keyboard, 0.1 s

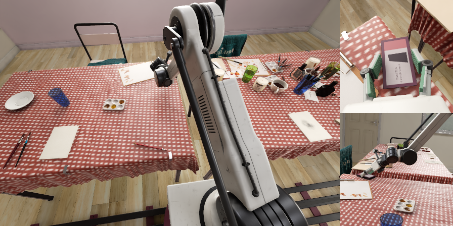R 2 647 869, 26 64 72, 94 0 -34, 65. Camera 670, 0 80 60, 100 0 0

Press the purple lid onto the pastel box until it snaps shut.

> r1 x9
